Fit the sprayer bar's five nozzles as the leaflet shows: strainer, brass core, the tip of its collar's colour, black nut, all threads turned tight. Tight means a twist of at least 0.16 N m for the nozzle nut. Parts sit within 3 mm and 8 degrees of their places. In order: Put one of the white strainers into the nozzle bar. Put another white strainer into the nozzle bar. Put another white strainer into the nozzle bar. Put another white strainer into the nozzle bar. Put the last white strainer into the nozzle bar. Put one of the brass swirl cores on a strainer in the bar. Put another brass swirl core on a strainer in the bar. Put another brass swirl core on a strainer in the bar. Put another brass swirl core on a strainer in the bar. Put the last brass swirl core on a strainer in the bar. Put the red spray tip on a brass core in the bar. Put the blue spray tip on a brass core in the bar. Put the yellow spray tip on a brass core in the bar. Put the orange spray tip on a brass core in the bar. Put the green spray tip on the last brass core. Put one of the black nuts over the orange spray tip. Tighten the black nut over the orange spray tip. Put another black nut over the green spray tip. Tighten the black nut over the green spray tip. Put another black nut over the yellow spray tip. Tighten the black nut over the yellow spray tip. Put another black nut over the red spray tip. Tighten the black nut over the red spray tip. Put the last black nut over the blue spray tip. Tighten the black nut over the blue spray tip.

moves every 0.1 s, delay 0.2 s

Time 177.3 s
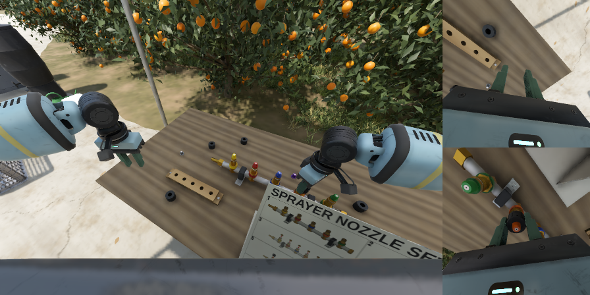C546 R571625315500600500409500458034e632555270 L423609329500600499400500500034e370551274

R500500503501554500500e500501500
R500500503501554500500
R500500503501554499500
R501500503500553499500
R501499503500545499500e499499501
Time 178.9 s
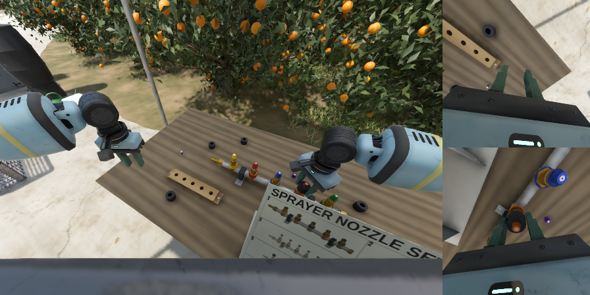C546 R570625315499600500465500594046e632557269 L423609329500600499400500500034e371551274

R500500500500499500500
R500495500500494500500
R500487500500486500500
R500478500500482500500
R501473500500481500500
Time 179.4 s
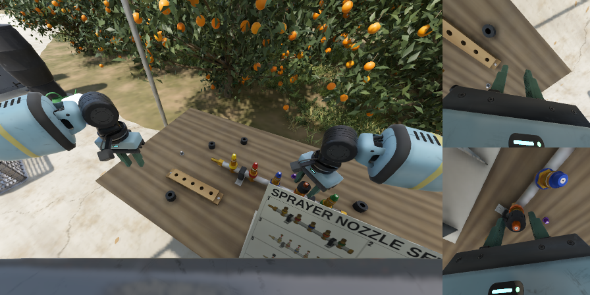C546 R570624315499600500458499591050e632557269 L423609329500600499400500500034e371551274

R504474499500481500500
R509479498500481500500e505489492
R520486498500477500500e509491485
R531493497500472500500
R539500495499469501500
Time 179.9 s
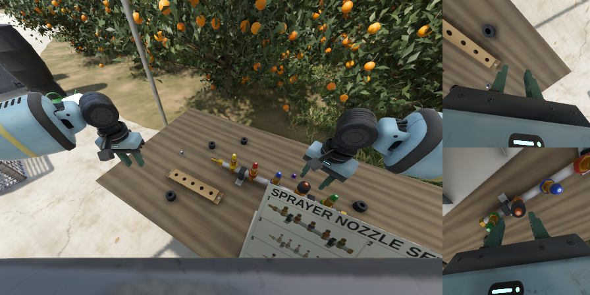C546 R573612315499600500429499570050e634552267 L423609330500600499400500500034e371551274

R542502495500466501500
R543505495501465500500
R543507495501465499500
R542510495500464500500
R541513496500464500500
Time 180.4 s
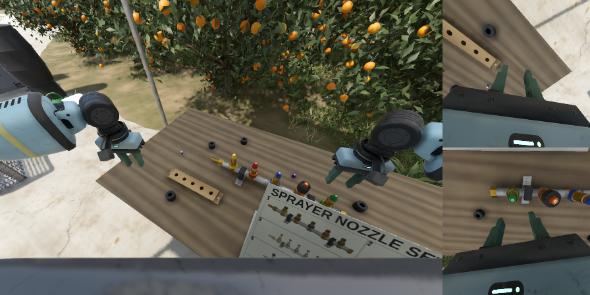C546 R595612313499600501402499518050e641552252 L423609329500600499400500500034e371551274

R540518496500465500500
R538521496501465499500
R536524496501464499500
R535525496500464500500
R532525497500467500500
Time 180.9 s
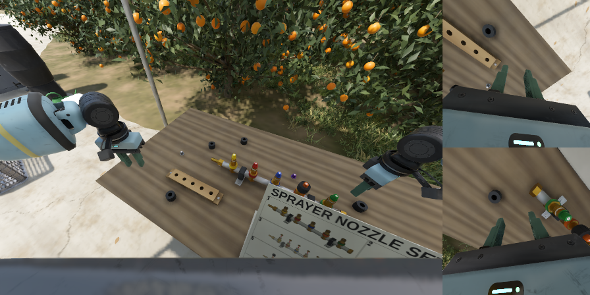C546 R616621311500600501411500454050e644553240 L423609329500600499400500500034e371551274

R528525498501470500500
R520523498501474499500
R512520499500480499500
R505513500500488499500
hold
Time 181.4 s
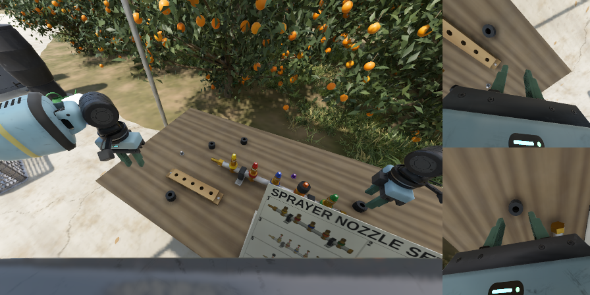C546 R631634309500600501448500414050e645554237 L423609329500600499400500500034e371551274

hold
hold
R500500500
R500502500
R499509498
R499516497
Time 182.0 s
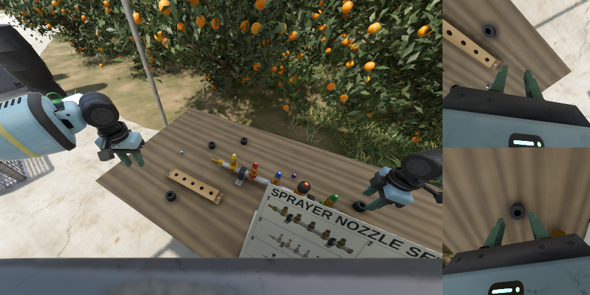C546 R631637309501600501455501411050e645555237 L423609329500600499400500500034e371551274

R499519498
R500518500
R500515501
R500512500e499500505
R500509500e499500505
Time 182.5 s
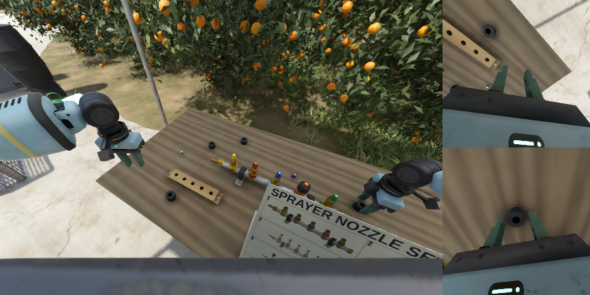C546 R631645308500600500454501411050e644557239 L423609329500600499400500500034e371551274

R500505501e500498502
Re500500501
hold
R500500499
R500501499500500500460
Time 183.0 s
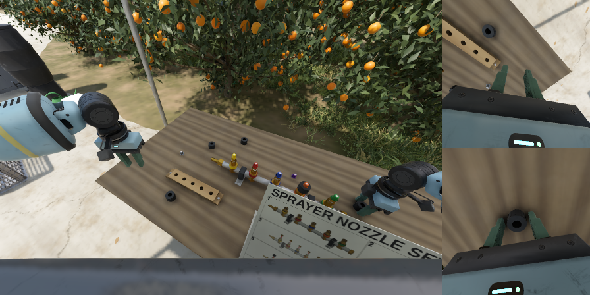C546 R631648308500600501455501411050e644556241 L423609329500600499400500500034e371551273

R500500500500500500460
R500500500500500500460
R500500500500500500490
R500500500500500500490
R500500500500500500490
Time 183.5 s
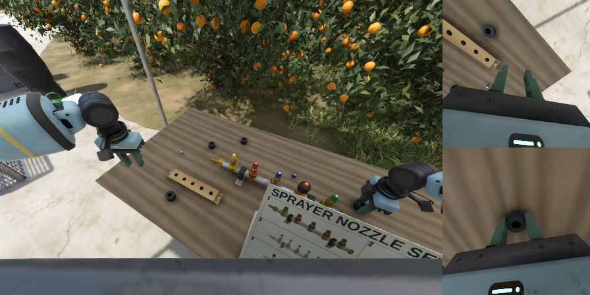C546 R631648308500600501455501411035e644557241 L423609329500600499400500500034e371551273

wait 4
R500493500
R499485500500498500500
R497476500500489500500
R493470499500478500500
R485464498500470501500
R478462498500466501500
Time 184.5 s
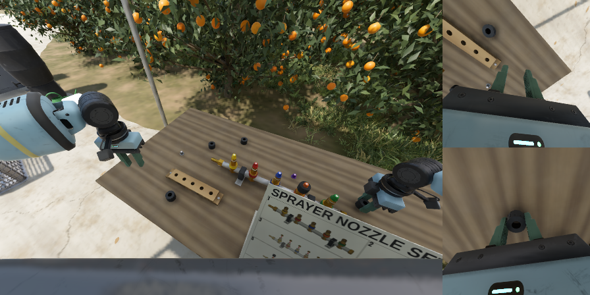C546 R631642308501600501461501408034e644555239 L423609329500600499400500500034e371551273

R473463497500464500500
R470466497500463500500
R467468497500464500500
R465470497499464500500
R463473497500464500500
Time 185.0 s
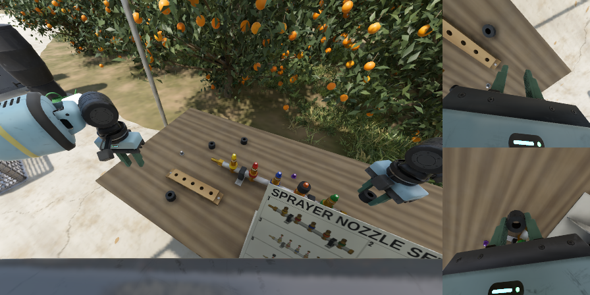C546 R619623307500600502522502402034e645553235 L423609329500600499400500500034e371551274

R461477497500464500500
R461484497500467500500e496496519
R464493498500470500500e496496519
R474504498500476501500
R484512498500483501500
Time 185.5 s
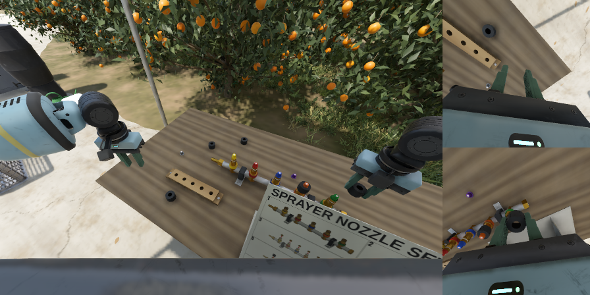C546 R599610305500600501577501436034e644551242 L423609329500600499400500500034e371551274

R493509499500491500500
R498503500500497500500
hold
hold
R500506501
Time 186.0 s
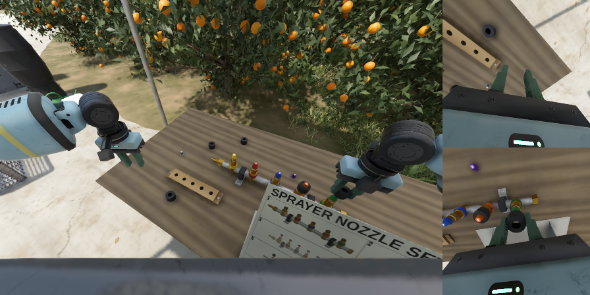C546 R590612305499600501591501460034e643552247 L423609329500600499400500500034e371551274

R500512501
R500516500
R500516500
R501516500
R500514501
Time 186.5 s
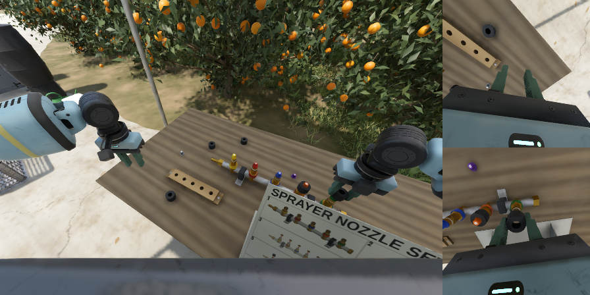C546 R590617305499600501591501459034e642553247 L423609329500600499400500500034e371551274

R500512500
R500510500
hold
R500502500
hold
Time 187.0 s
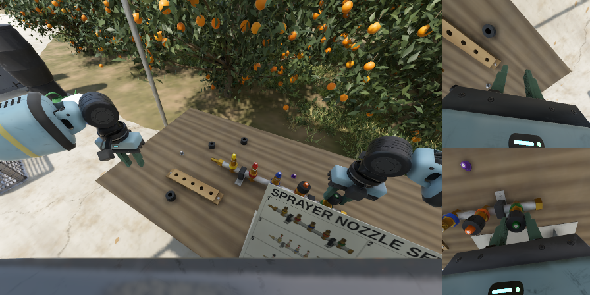C546 R591624305499600501591501459035e642554248 L423609329500600499400500500034e371551274

hold
R500500500
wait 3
R500501500500522500500
R500502500500545500500
R500502500500555500500
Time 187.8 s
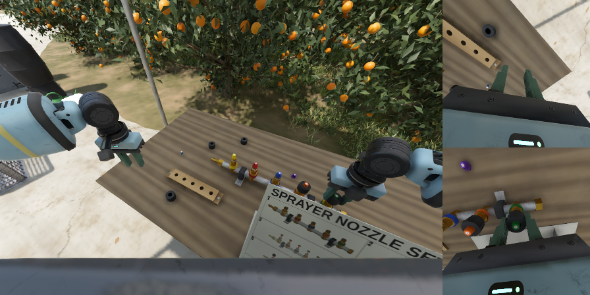C546 R591624305499600501591501459034e642554248 L423609329500600499400500500034e371551274

R500502500500555500500
R500502500500555501500
R500502500500556501500
R500502500500556500500e500498501
R500502500500556500500
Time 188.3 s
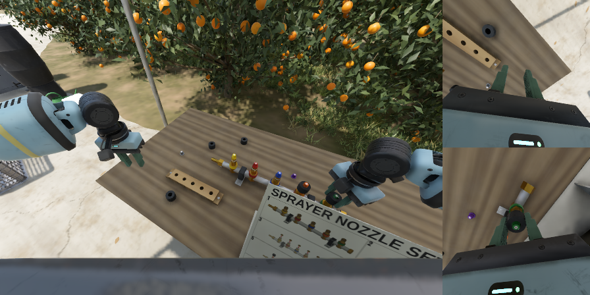C546 R591624305499600501512501401034e642555248 L423609329500600499400500500034e371551274

R500502500500556501500
R500502500500556501500
R500502500499556501500
R500502501499556501500
R500501501500555501500
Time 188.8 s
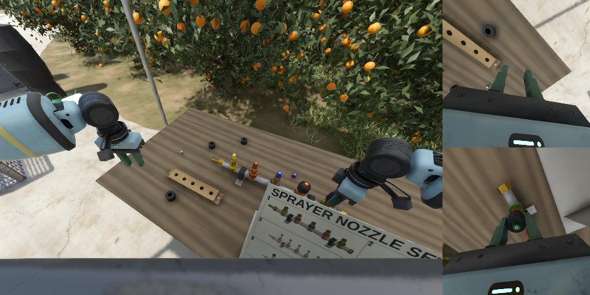C546 R591624305500600502422501438034e642555248 L423609329500600499400500500034e371551274

R500501501500555501500e500498500
R500501501500556501500
R500501501500556501500
R500501501500555501500
R500501501500555501500
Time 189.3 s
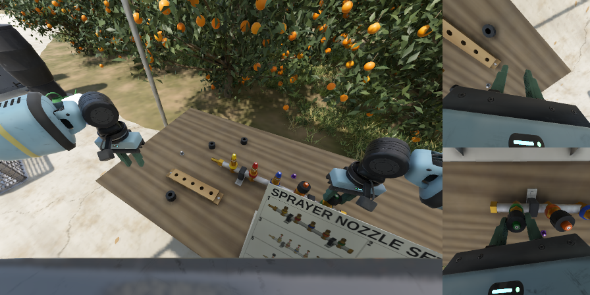C546 R591624305500600501406499534034e642555248 L423609329500600499400500500034e371551274

R500501501500556501500
R500501501500556501500e500498500
R500501501500556501500
R500501501500554501500
R500501500500546500500
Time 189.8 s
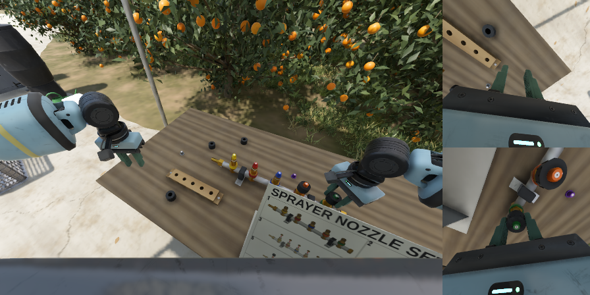C546 R591624305500600501480499598034e642556248 L423609330500600499400500500034e371551274

R500501500500536500511
R500501500500520500500
R500501501500507500500
hold
R500500500
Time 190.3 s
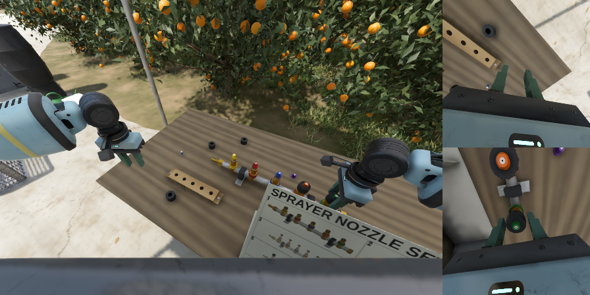C546 R590625305499600501542500591045e642556248 L423609330500600499400500500034e371551274

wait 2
R500500500501478500500
R500500500501457500500
R500500500500448500500
R500500500500447500500e500497501
R500500500500447500500
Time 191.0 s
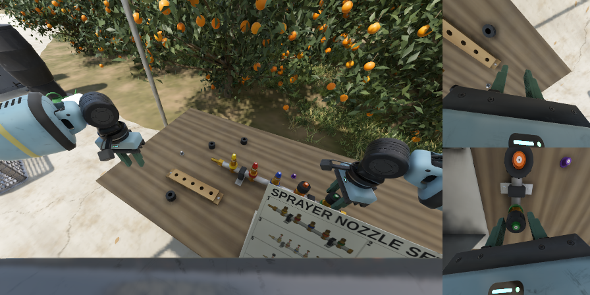C546 R590625305499600502513499599045e642557248 L423609330500600499400500500034e371551274

R500500500500447500500
R500500499500447499500
R500500500500448499500
R500500500500448500500
R500500500500447500500e500497500
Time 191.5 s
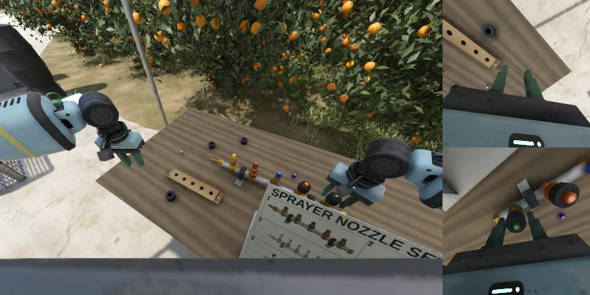C546 R591625305499600501432499573045e642556248 L423609329500600499400500500034e371551274

R500500500500447500500
R500500500500447500500
R500501500500447500500
R500500500501447500500
R500500500500447500500
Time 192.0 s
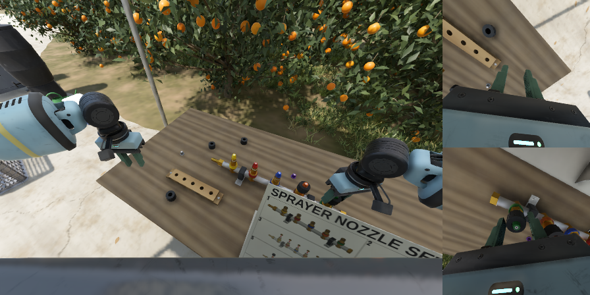C546 R590625305499600501403499475045e642556248 L423609330500600499400500500034e371551274

R500500500500447499500e500496502
R500500500500447499500
R500500500501448500500
R500500500500448500500
R500500500500447500500
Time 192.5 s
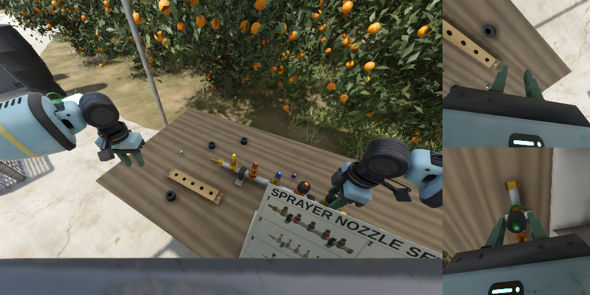C546 R591625305500600501467501406045e642555248 L423609329500600499400500500034e371551274

R500500500500447500500
R500500500500447500500
R500500500500447500500
R500500500501449500500e500497500
R500500500501456500500
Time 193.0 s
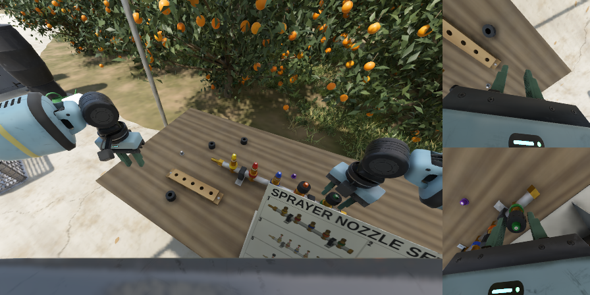C546 R590625305499600501559501419045e642555248 L423609329500600499400500500034e371551274

R500500500500466500500
R500500500500481500500
hold
R500500500500499500500
hold
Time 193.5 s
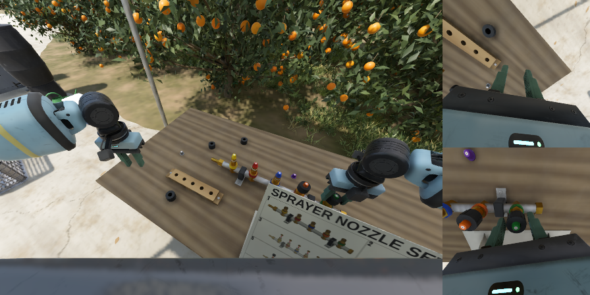C546 R590625305499600501597501476045e642555248 L423609329500600499400500500034e371551274

hold
R500500500500500500478
hold
hold
hold
R500500500500504500500
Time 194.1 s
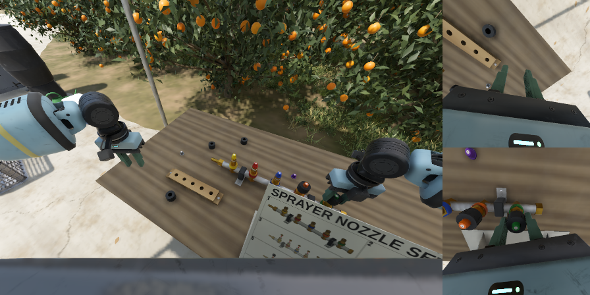C546 R591625305499600501597501478034e642555248 L423609329500600499400500500034e371551274

R500500500500522500500
R500500500500541500500
R500500500500551500500
R500500500500553500500
R500500500500553500500
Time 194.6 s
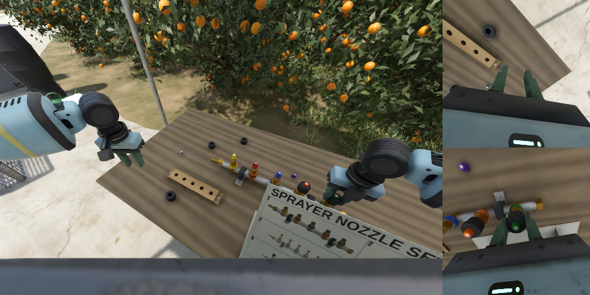C546 R591625305499600501586501449034e642555248 L423609329500600499400500500034e371551274

R500500500500553500500e500497501
R500500500500553501500
R500500500500553501500
R500500500500553501500
R499500500500553501500
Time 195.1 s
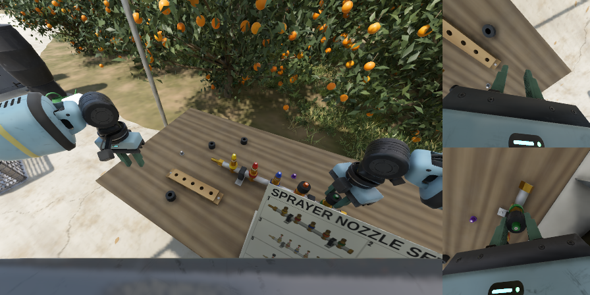C546 R591625305499600501505501400034e642555248 L423609329500600499400500500034e371551274

R500500501500553501500
R500500501500552501500
R500500501500553501500
R500500501500553501500e500498500
R500500501500553501500
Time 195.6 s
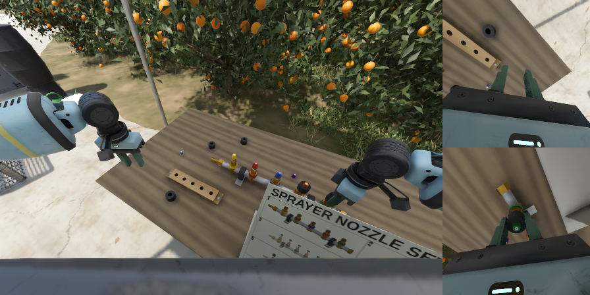C546 R591625305500600501427501432034e642556248 L423609329500600499400500500034e371551274

R500500501500553501500
R500500501500553501500
R500500501500553501500
R500500501500553501500
R500500501500553501500e501497499
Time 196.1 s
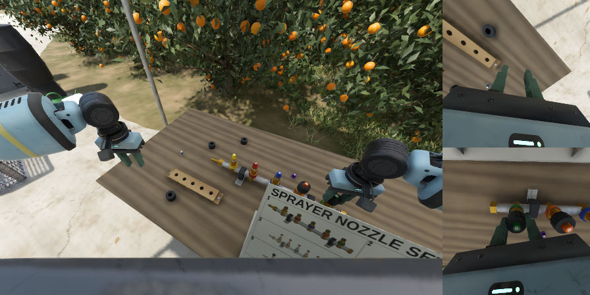C546 R591625305500600501405500532034e642556248 L423609329500600499400500500034e371551274

R500500501500553501500
R500500501500553501500
R500500501501553501500
R500500501501551500500
R500500501500544500500
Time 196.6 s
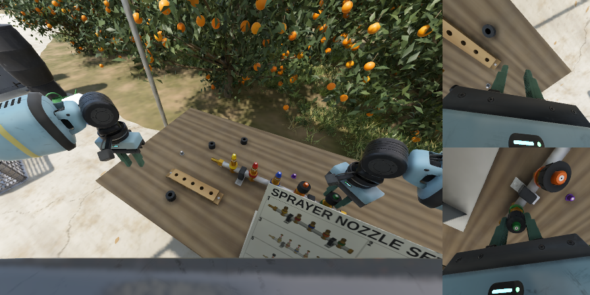C546 R590625305499600501473499596034e642556248 L423609329500600499400500500034e371551274

R500500500500534500500
R500500500501520500500
hold
hold
hold
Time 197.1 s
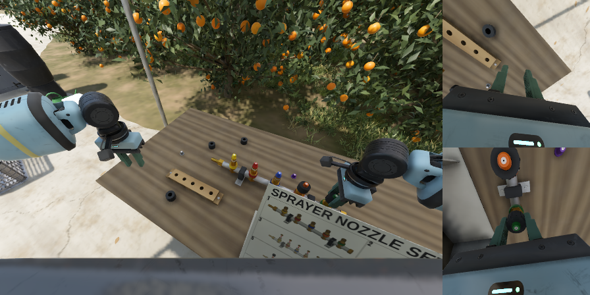C546 R590625305499600501542499591034e642557248 L423609329500600499400500500034e371551274

R500500500500500500511
hold
hold
hold
R500500500500488500500
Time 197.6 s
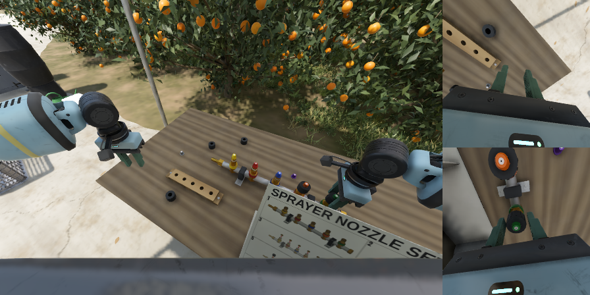C546 R590625305499600501543500590045e642557248 L423609329500600499400500500034e371551274

R500500500500467500500
R500500500501453500500e500496500
R500500500501448500500
R501499500500447500500
R501500500500447500500
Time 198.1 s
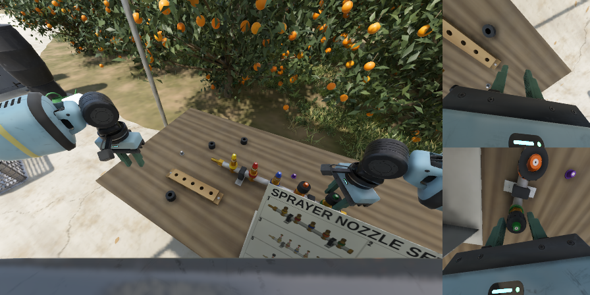C546 R590625305499600501494498600045e642556248 L423609329500600499400500500034e371551274

R500500500500448500500
R500500500500447499500
R500500500500447499500
R500500500500447500500e500497501
R500500500500447500500
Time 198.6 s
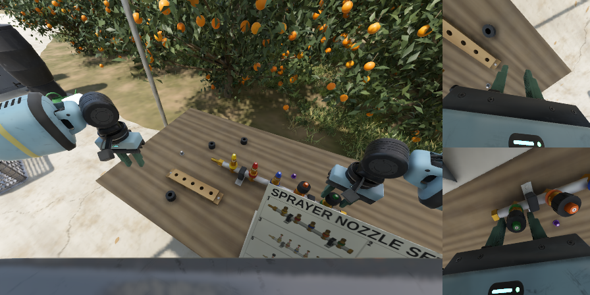C546 R591625305499600501414499550045e642556248 L423609329500600499400500500034e371551274

R500500500500448500500
R500500500500448500500
R500500500500447500500
R500500500501447500500
R500500500501447500500
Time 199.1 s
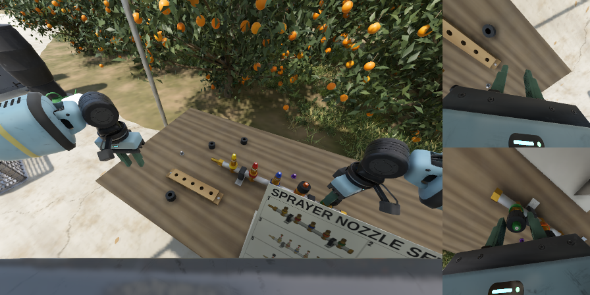C546 R591625305499600501410500457045e642556248 L423609329500600499400500500034e371551274

R500500500500447500500e500497501
R500500500500447499500
R500500501501447499500
R500500500500447500500
R500500500500448500500
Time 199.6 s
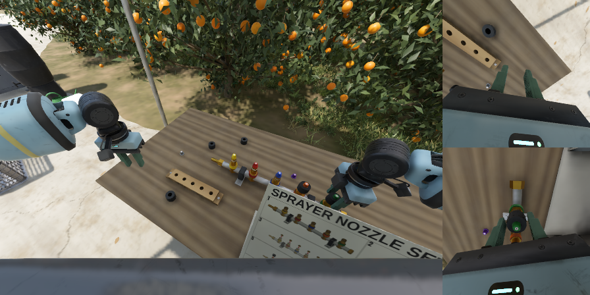C546 R591625305499600501485501401045e642555248 L423609329500600499400500500034e371551274

R500500500500448500500
R500500500500447500500e500497501
R500500500500447500500
R500500500501452500500
R500500500501460500500
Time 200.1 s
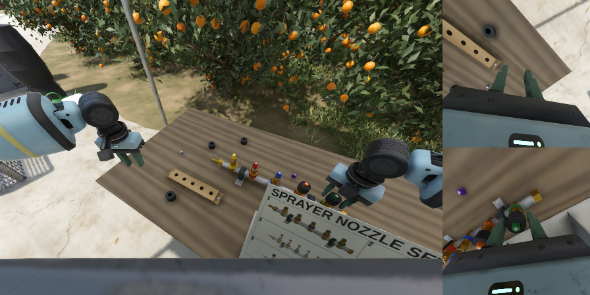C546 R591625305499600501574501432045e642555248 L423609329500600499400500500034e371551274

R500500500500473500500
R500500500500488500500
R500500500500497500500
hold
hold
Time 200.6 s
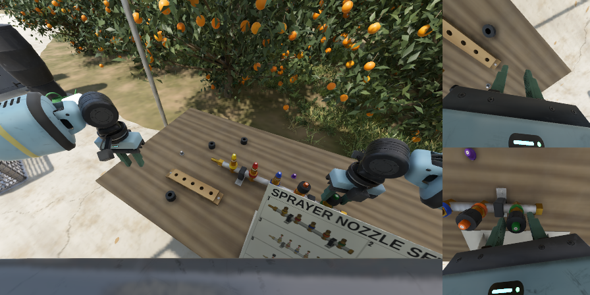C546 R591625305499600501597501477045e642555248 L423609329500600499400500500034e371551274

R500500500500501500479
hold
R500500500500500500500
hold
R500500500500511500500
R500500500500532500500
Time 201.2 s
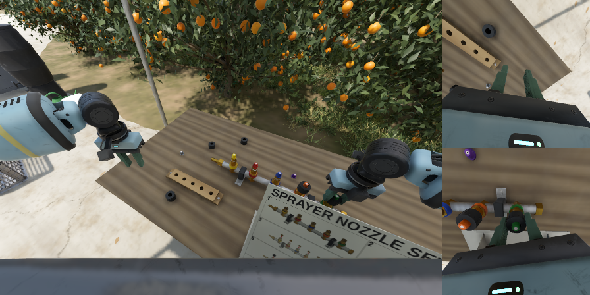C546 R591625305499600501597501477035e642555248 L423609329500600499400500500034e371551274

R500500500500547500500
R500500500500552500500e500499500
R500500500500553500500
R499500500500553500500
R499500500500553501500
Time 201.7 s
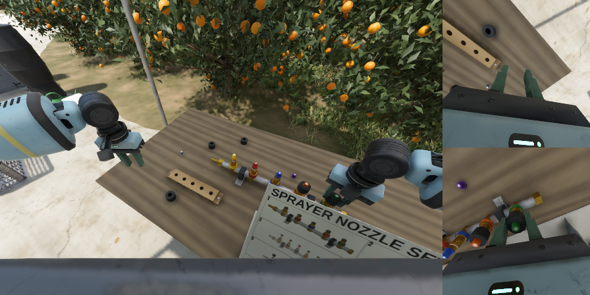C546 R591625305499600501575501433035e642555248 L423609329500600499400500500034e371551274

R499500500500553501500
R499500500500553501500e500498500
R499500500500553501500
R499500501500553501500
R499500501500553501500
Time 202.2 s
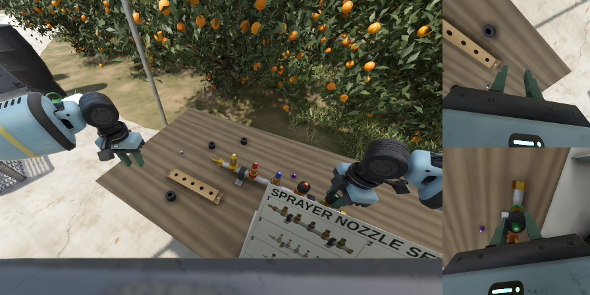C546 R591625305499600501477501403035e642555248 L423609329500600499400500500034e371551274

R499500501500553501500
R499500501500553501500
R500500501500553501500e500498500
R500500501500553501500
R500500501500553501500
